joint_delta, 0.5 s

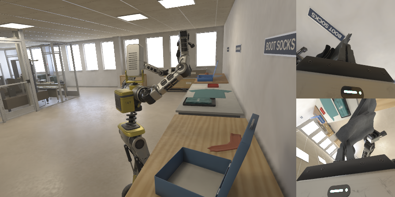R joints 131 31 -64 65 112 -88 -68, 451 -103 1523, 50 67 -55, -58 -21 -78, 7. L joints 143 26 -129 112 -41 -22 -162, 482 -68 1337, 53 -85 0, 77 48 -41, 3. Torso joints 465. Base. Camera -532 -1323 1513, 44 86 -24, 88 -47 -6

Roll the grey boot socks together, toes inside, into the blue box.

R443665489815467571592499 L346602639517676563783497 B500500500
